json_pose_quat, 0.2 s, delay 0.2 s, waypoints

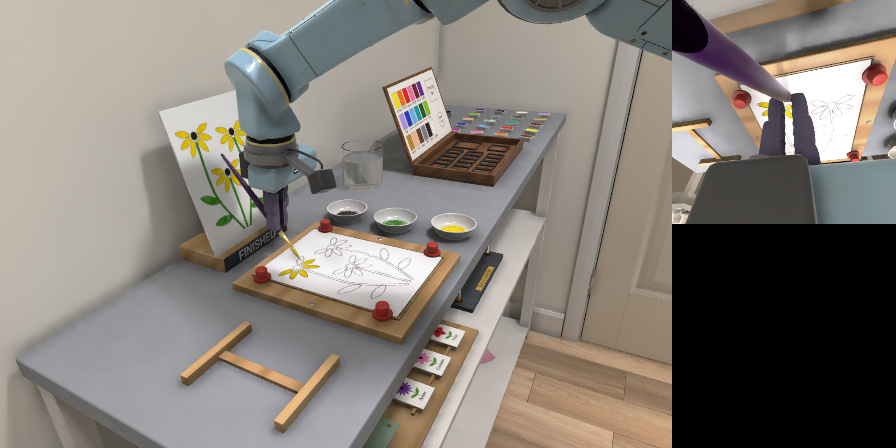R 696 196 73, 7 -1 -100, 1 -100 1, 7. Camera 304 664 355, 48 -76 -44, -86 -51 -5
{"arm": {"position": [0.696, 0.196, 0.073], "rotation": [0.007, 0.999, 0.004, 0.036], "gripper": 0.007}}

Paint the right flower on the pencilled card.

{"arm": {"position": [0.702, 0.194, 0.069], "rotation": [0.006, 0.999, 0.004, 0.040], "gripper": 0.000}}
